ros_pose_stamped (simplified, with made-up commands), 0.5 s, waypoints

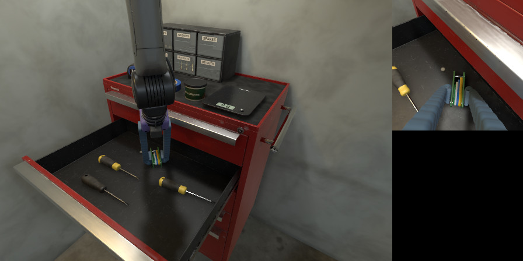R 815 -227 36, 47 1 -88, 3 -100 0, 35. Camera 173 -222 571, 81 -21 -54, -23 -97 4
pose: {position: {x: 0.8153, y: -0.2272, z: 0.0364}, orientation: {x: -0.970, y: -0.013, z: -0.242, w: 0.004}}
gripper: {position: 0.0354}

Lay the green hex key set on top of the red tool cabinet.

pose: {position: {x: 0.8081, y: -0.2198, z: 0.0470}, orientation: {x: -0.970, y: -0.013, z: -0.242, w: 0.003}}
gripper: {position: 0.0000}
